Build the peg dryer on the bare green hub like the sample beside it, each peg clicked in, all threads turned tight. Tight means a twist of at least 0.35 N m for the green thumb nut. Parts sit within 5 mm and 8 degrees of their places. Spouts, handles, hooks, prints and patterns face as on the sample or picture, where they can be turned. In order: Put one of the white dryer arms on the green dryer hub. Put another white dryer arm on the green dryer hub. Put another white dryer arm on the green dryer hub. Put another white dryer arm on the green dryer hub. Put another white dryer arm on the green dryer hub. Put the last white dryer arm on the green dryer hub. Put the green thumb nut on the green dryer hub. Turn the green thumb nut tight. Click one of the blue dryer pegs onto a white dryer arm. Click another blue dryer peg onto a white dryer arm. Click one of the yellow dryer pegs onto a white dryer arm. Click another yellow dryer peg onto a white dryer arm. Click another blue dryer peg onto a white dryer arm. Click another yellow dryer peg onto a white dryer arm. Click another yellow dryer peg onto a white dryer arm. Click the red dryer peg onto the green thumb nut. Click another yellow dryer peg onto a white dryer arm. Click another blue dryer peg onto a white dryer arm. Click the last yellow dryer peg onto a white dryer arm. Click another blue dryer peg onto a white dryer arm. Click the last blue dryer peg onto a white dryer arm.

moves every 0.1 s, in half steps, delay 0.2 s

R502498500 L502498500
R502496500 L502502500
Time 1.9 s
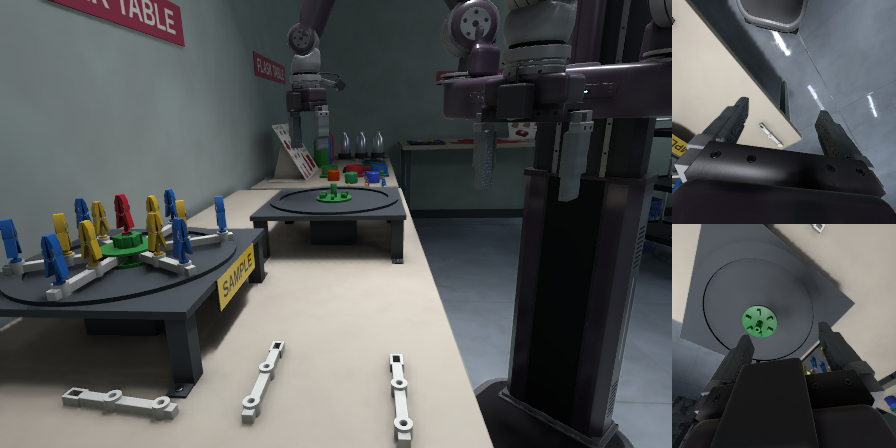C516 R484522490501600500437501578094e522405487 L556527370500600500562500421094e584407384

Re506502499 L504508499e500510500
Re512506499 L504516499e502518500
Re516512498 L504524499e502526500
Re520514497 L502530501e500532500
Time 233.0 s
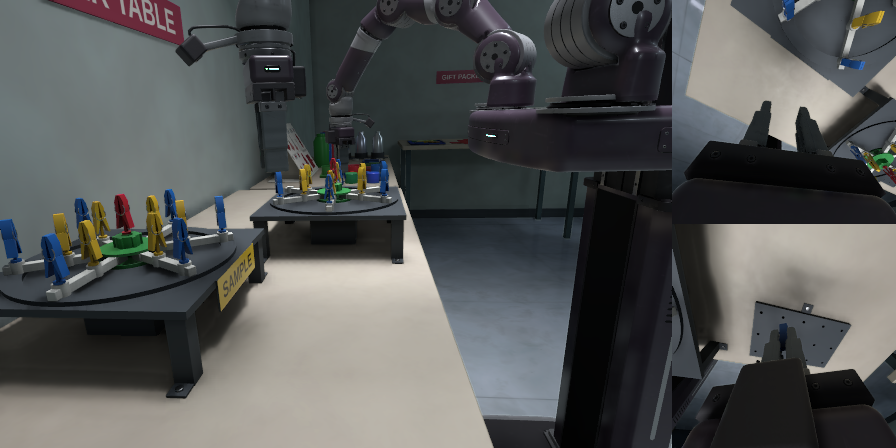C516 R502545550501600501461500592011e540438518 L479519382500600500472500596037e540429382

R443468405498468500500
R445468404498468500500
R442470403498470500500
R443470405500470500500
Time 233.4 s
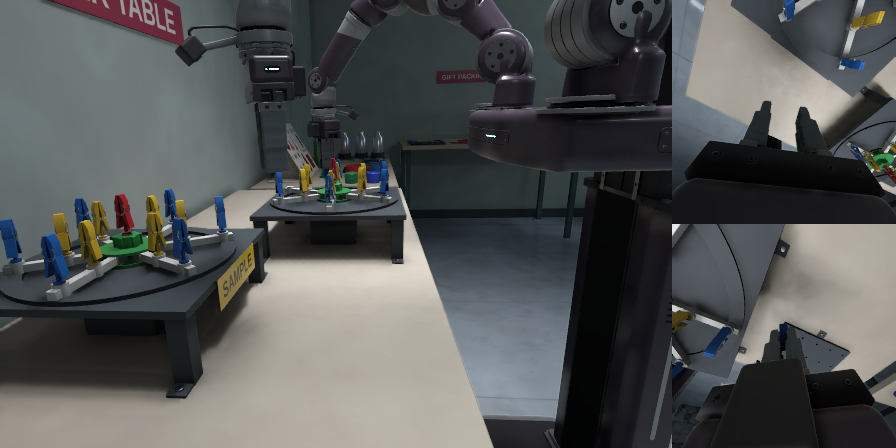C516 R490538531501600500442500581011e535434506 L479519382500600500472500596037e540429382

R443470405500470500500
R445472406498470500500
R449476413498472500500
R459486431498478500500
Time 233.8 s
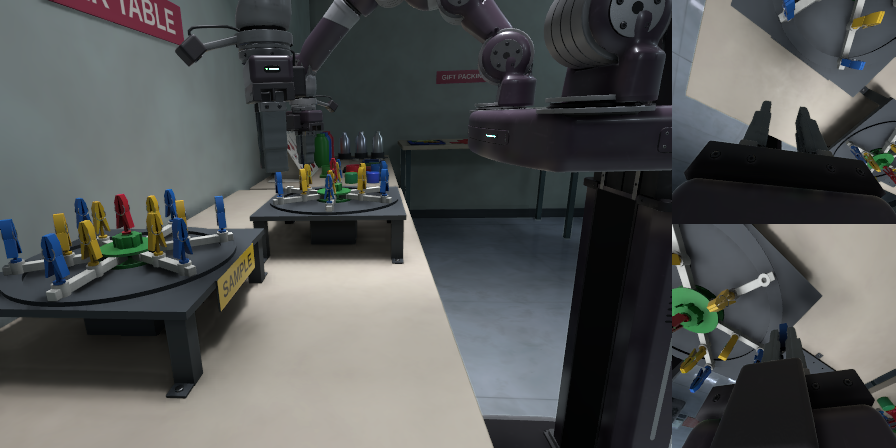C516 R478533511501600500426501567011e531433494 L479519382500600500472500596037e540429382

R473498455498486500500
R487506478
R496504493
R501504498500498500500
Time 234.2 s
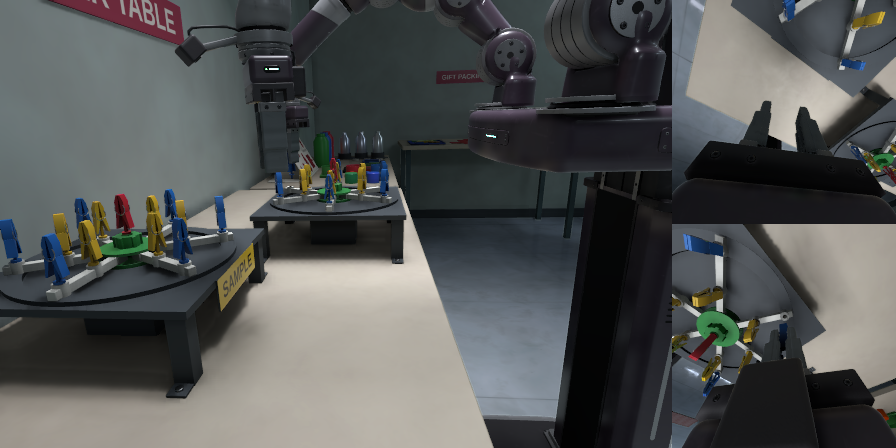C516 R471532500501600500419501558011e528435489 L479519382500600500472500596037e540429382

hold
hold
hold
hold
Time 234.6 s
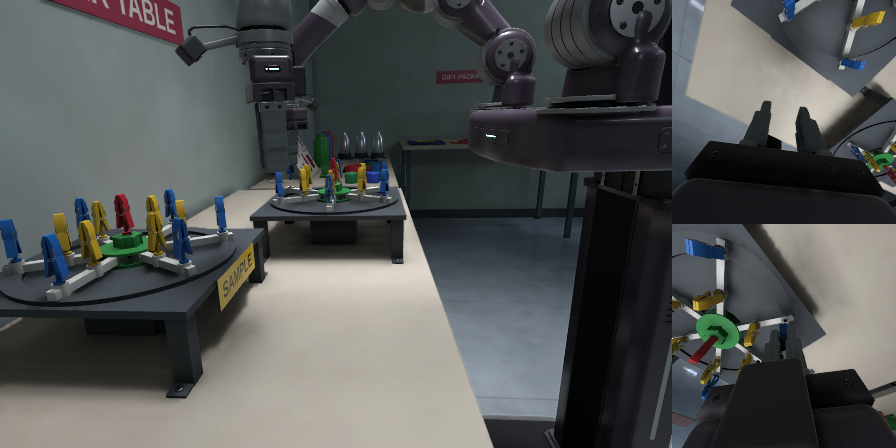C516 R471532500501600500418501557011e527435489 L479519382500600500472500596037e540429382

R502498501
hold
R504498501
hold
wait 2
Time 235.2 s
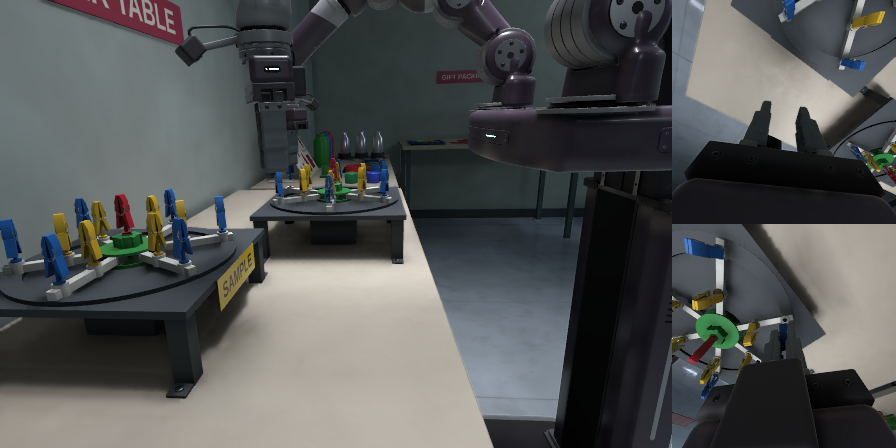C516 R471532500501600500418501557011e527435489 L479519382500600500472500596037e540429382

R500506502500498500500
R499514502500496500500
R499514502
R500508500
hold
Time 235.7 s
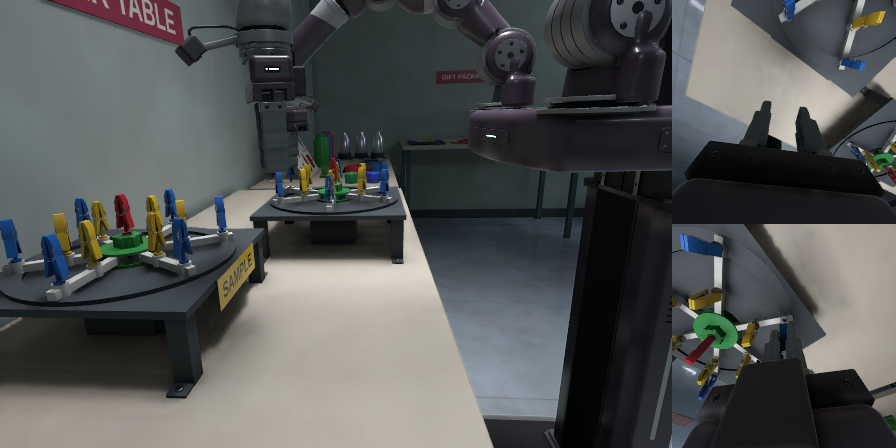C516 R471534501502600500417501556011e526437489 L479519382500600500472500596037e540429382

hold
hold
R502500500
R502502500
R500508498500498502500
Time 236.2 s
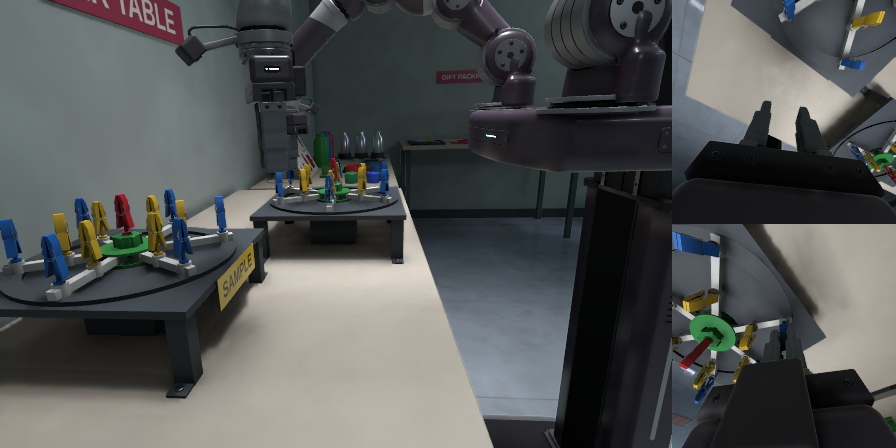C516 R471535501501600500417501556011e526437489 L479519382500600500472500596037e540429382

R500514498
R502520500
R502528500
R502536500
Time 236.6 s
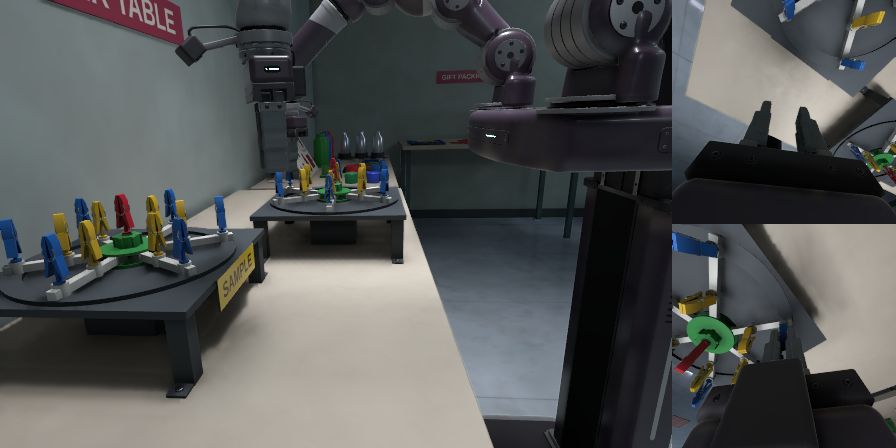C516 R470537500501600500417500555011e526438489 L479519382500600500472500596037e540429382

R502540500
R502538501
hold
hold
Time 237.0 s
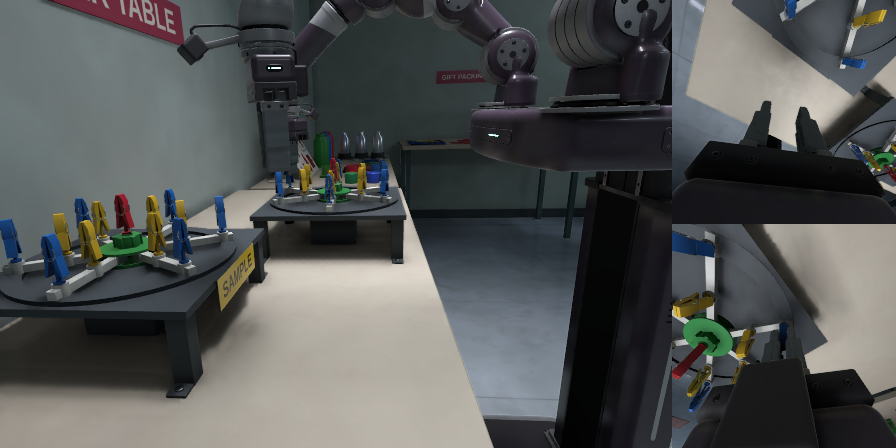C516 R471539500500600500417500555011e525440490 L480519382500600500472500596037e540429383

hold
R502520500
R502502501
R503496503500504498500
R505492505500506500500
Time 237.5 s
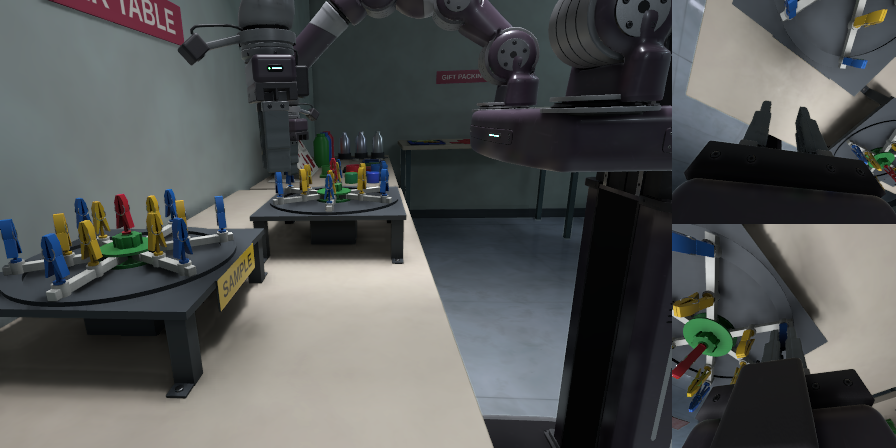C516 R471539500500600500417500555011e525439489 L480519382500600500472500596037e540429382

hold
hold
hold
hold
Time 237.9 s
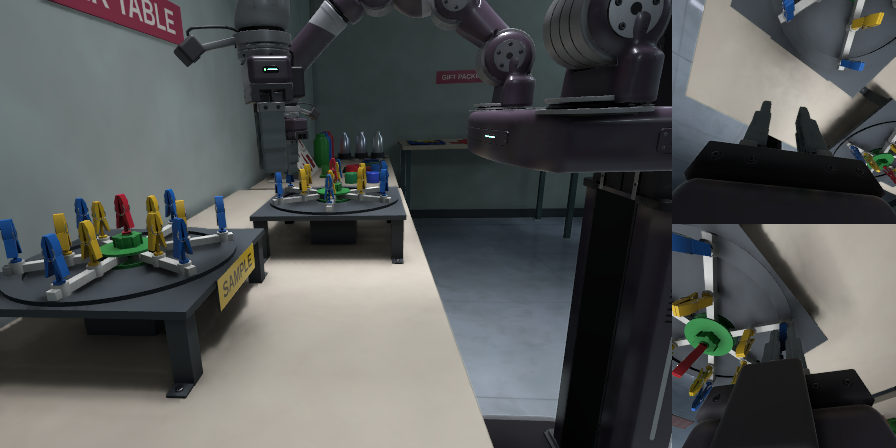C516 R471538501500600500418500558011e526438490 L479519382500600500472500596037e540429382

hold
hold
R502498500500502500534
hold
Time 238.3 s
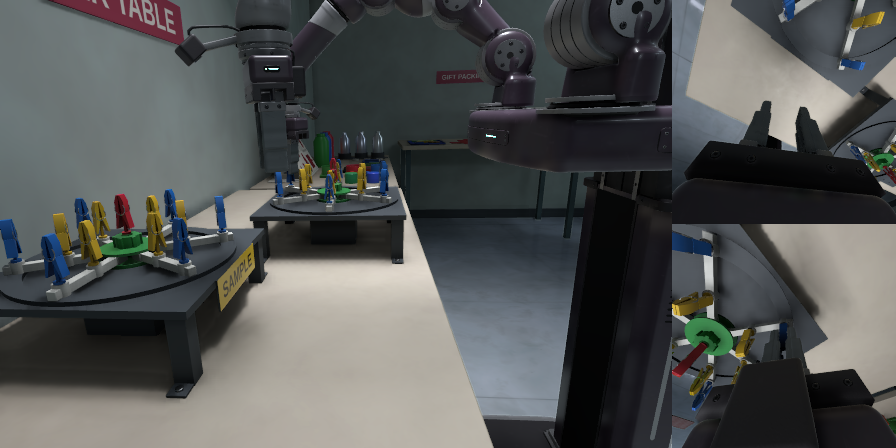C516 R471538501501600500418500557011e526438490 L479519382500600500472500596037e540429382

hold
hold
R502490501
R502478501
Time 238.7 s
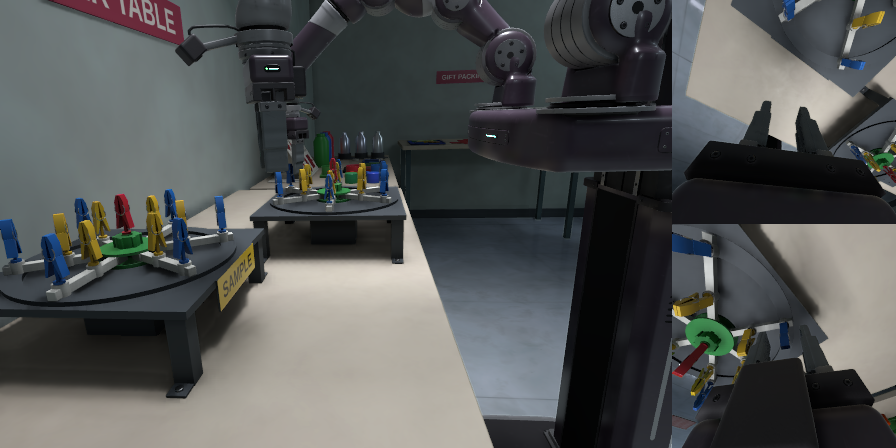C516 R471538501501600500419501558045e526438490 L479519382500600500472500596037e540429382

R506460499
R510444498
R525436494
R549440491
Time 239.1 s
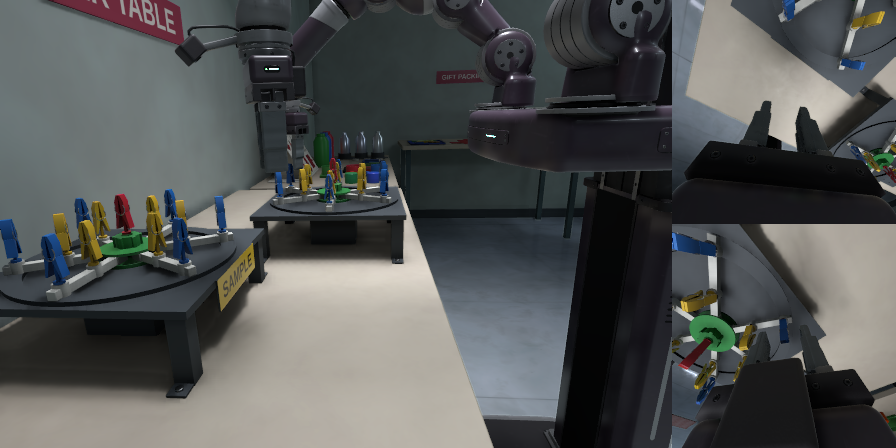C516 R471532501501600500419500558045e529434489 L479519382501600500472500596037e540429382

R575444487
R589446485
R583454487
R563466489
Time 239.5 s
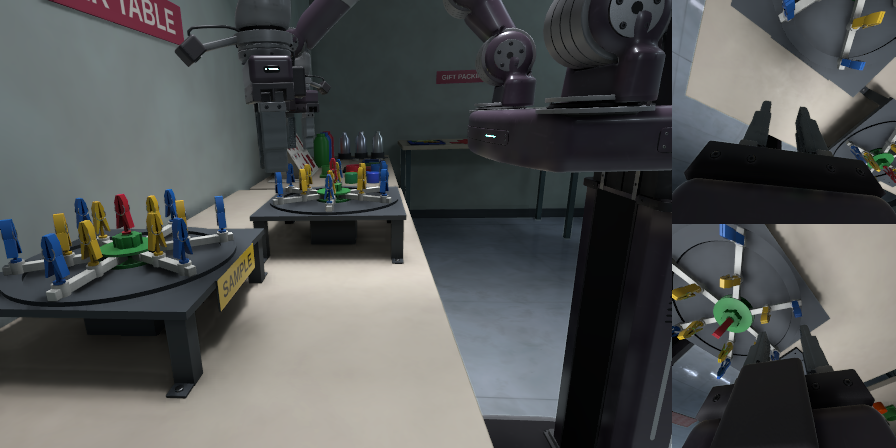C516 R482520499500600500419500558045e541420487 L479519382501600500472500596037e540429382

R537480493
hold
hold
hold
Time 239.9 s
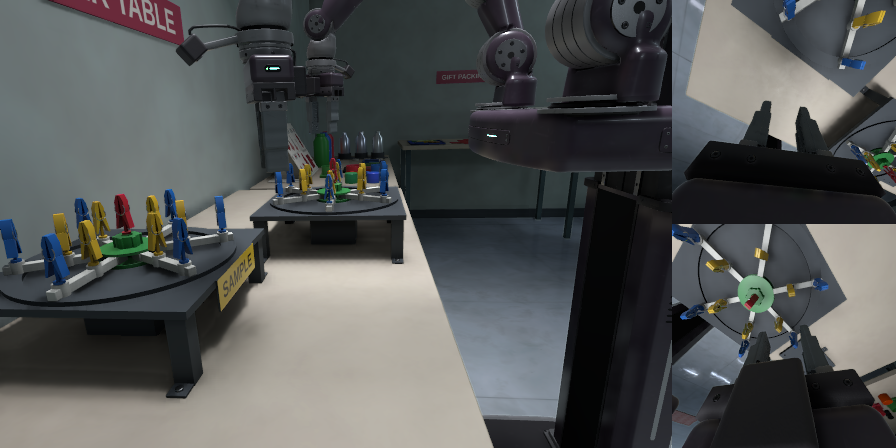C516 R493513497500600500419500558045e548414486 L479519382501600500472500596037e540429382

hold
R504500491500504500500
R504502481500510500500
R504508466500520500500
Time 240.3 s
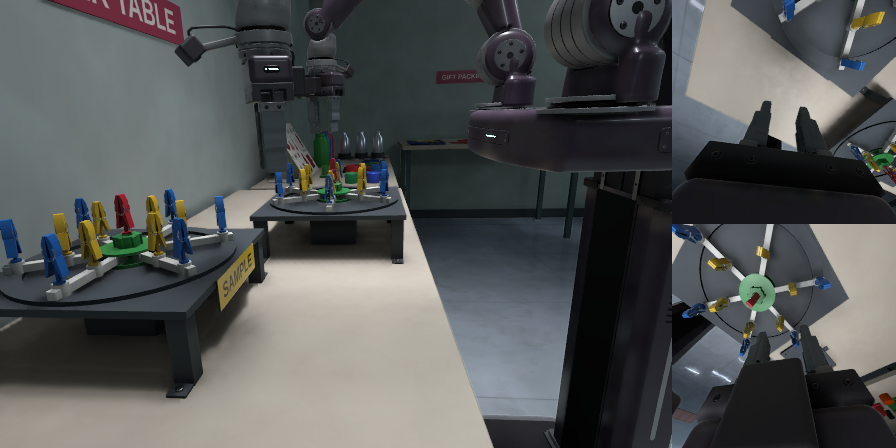C516 R493514497501600500419501558045e548414485 L479519382500600500472500596037e540429382

R507512451498528500500
R507516441498534500500
R508516437498536500500
R508518437500536500500
